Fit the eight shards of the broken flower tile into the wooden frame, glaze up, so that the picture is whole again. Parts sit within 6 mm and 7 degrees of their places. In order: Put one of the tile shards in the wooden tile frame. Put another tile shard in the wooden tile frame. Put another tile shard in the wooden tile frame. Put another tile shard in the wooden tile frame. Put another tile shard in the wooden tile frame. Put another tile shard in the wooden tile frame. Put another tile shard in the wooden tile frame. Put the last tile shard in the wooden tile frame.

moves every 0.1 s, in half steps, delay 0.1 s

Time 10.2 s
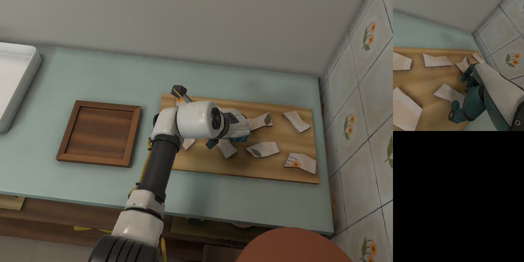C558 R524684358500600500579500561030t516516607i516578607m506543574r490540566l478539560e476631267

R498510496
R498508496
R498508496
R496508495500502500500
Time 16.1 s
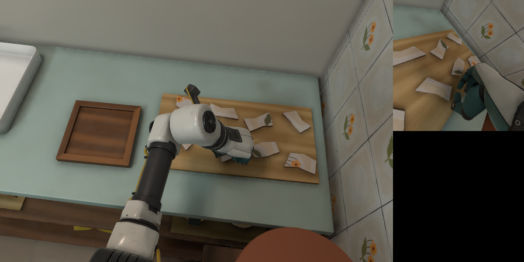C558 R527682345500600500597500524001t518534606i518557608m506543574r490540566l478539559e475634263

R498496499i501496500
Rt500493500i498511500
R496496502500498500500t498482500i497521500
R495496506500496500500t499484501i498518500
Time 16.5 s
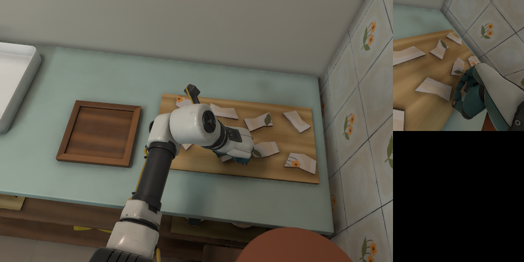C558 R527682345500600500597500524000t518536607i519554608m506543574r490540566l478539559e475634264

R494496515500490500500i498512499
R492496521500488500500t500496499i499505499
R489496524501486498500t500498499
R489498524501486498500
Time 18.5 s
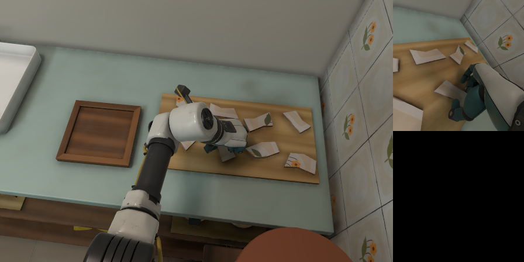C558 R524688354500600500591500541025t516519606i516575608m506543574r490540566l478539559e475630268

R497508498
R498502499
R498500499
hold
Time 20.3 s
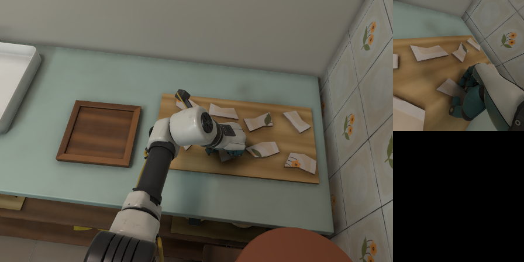C558 R524691354500600500591500541015t517525607i517567608m506543572r490540564l479539558e475630269

Rm500500497r500500497
Rm500500497l500501498
Rm500500497r500500497l500500498
R498494499
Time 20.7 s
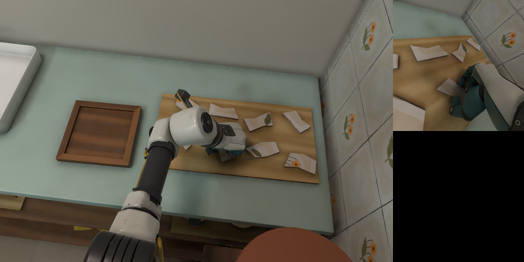C558 R524691354500600500591500541015t517525607i518567608m506543569r490540561l479540555e475630269

R498486499m500500497r500501497l500501498
R498476499
R498462496501502498500m500500497r500501498l500501498
R498456489498508499500
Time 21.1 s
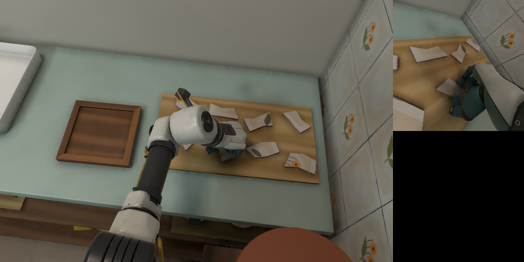C558 R524690354500600500591500541015t518525607i518567608m506543565r490541558l478541552e475630268

R504458475500522500500
R508468456500540500500m500502499r500501499l500501499
R516482429500562500500
R520490414500576500500
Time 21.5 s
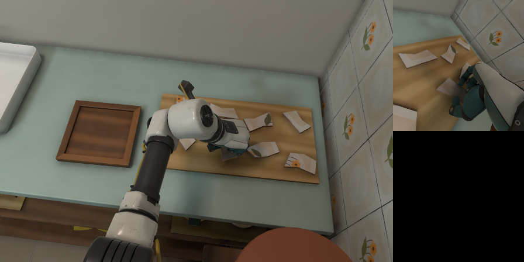C558 R525683350500600500596500528015t518525607i518567608m506544563r490541557l478541551e474632267

R522494414500578497500
R519496422498572499500
R513494442498552499500
R509496462500534500500
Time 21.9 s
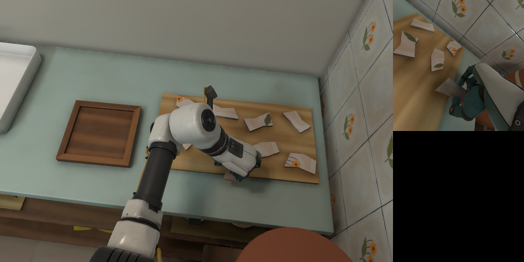C558 R530682334500600501598500480016t518525607i518567608m506545563r490542556l478542551e475634264

R503496482498516499500
hold
hold
hold
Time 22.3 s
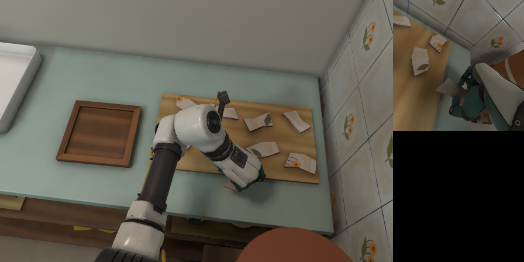C558 R531682329501600500594499465016t518525607i518567608m506545563r490542556l478542551e476634264

B500500501
B499500508
B497500519
B495499533
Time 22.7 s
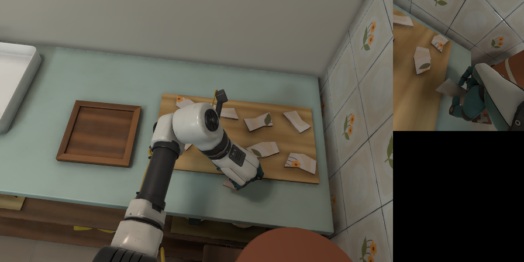C558 R529682331501600500594499466016t518525607i518567608m506545563r490542556l478542551e476634264

B494499545
B493499556
B492499565
B491498571
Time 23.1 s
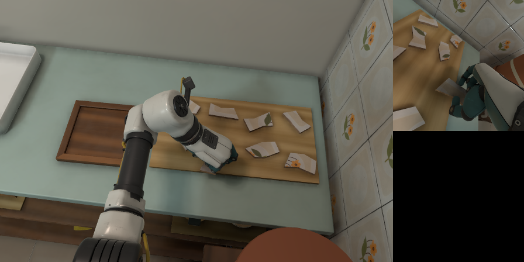C558 R513682342501600500598499480016t518525607i518567608m506545563r490542556l478542551e470634268

B490498575
B489498577
B490499576
B490499574
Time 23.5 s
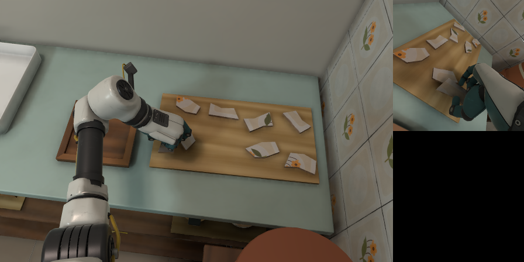C558 R484682355501600500600499502016t518525607i518567608m506545563r490542556l478542551e459634273

B491499569
B492499560
B493499551
B495499540
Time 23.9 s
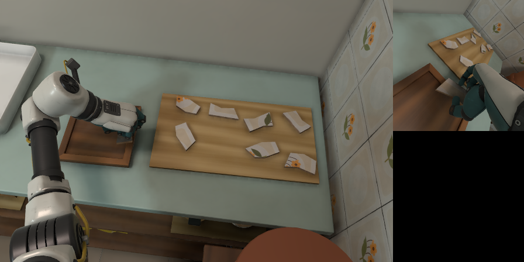C558 R457682360501600500598499521016t518525607i518567608m506545563r490542556l478542551e448634275

B497499527
B498500513
hold
hold
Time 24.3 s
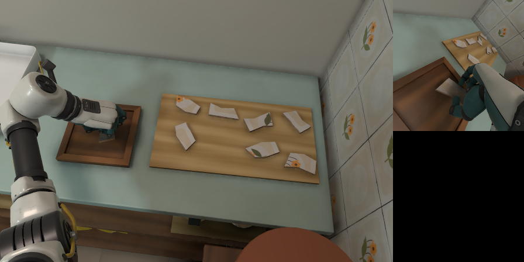C558 R448682361501600500596499528016t518525607i518567608m506545563r490542556l478542551e443634276

hold
hold
R509496492500510500500
R519496482500522500500
R534500468500538500500
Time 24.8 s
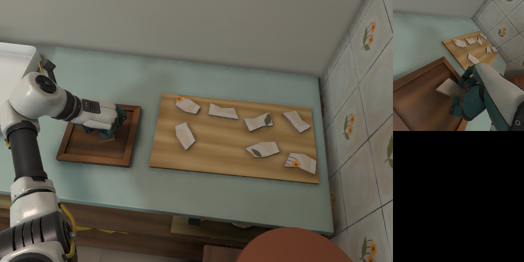C558 R448682361501600500597499526016t518525607i518567608m506545563r490542556l478542551e443634276

R545506461500548500500
R537512468500540500500
R523516480502524501500
R508518489499512502500
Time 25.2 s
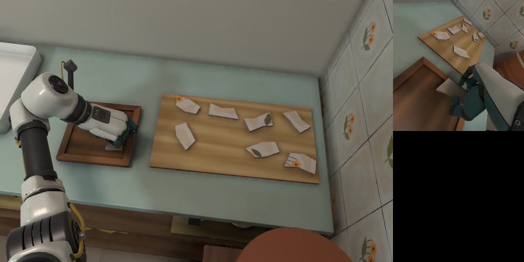C558 R456683355501600500600499499016t518525607i518567608m506545563r490542556l478542551e447634276

R504514495
hold
hold
hold
